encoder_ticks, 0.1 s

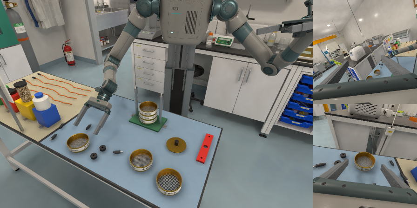R joints 5 36 -19 100 -8 -51 -125, 666 -441 71, 81 -26 -53, -31 -95 0, 128. L joints 15 45 35 120 115 -78 138, 493 360 557, 51 -86 -8, -84 -48 -27, 128. Torso joints 855. Base. Camera 1293 21 712, -81 -12 -57, -16 99 2
2109,2453,1831,3189,1952,1472,623,128,2217,2563,2441,3413,3360,1158,3618,128,855,0,0,2048

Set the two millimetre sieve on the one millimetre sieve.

2120,2449,1828,3165,1952,1486,622,128,2218,2563,2441,3413,3359,1158,3618,128,855,0,0,2048
